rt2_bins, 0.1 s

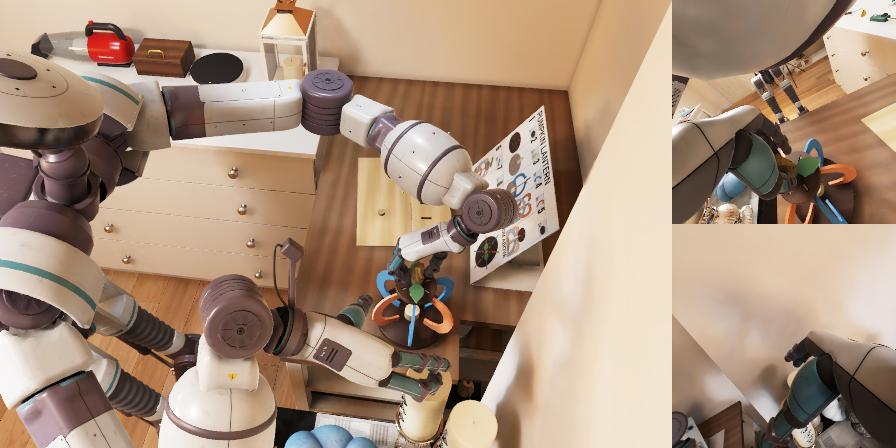R 635 -257 526, 53 53 -66, 69 -72 -2, 119, tips 21 -14 152, 30 130 154, 6 130 155. L 707 59 212, 0 -1 -100, 100 9 0, 33, tips 22 -32 154, 34 -84 155, 9 -85 155. Base. Camera 574 -627 1253, -4 62 -79, 100 3 -3

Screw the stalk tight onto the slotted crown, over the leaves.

0 128 128 128 128 128 128 0 128 128 128 128 128 128 128 128 128 128 131 140 128 125 130 157 128 131 128 128 126 128 128 126 128 128 128 128
